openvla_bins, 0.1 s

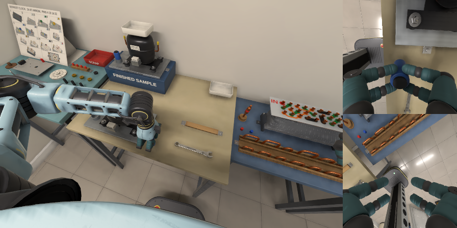R 435 130 333, 0 59 81, 63 63 -46, 37, tips 18 -27 111, 19 26 111, -19 27 111, -19 -27 111. L -85 109 576, 1 59 81, 29 -77 56, 6, tips 19 11 108, 19 -11 107, -19 -11 107, -19 12 107. Base. Camera 1392, 0 -59 -80

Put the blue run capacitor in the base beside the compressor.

127 128 128 128 128 128 84 128 128 128 128 128 128 128 128 128 128 128 128 109 127 124 128 128 128 0 128 128 128 128 128 128 128 128 128 128 128 128 128 128 128
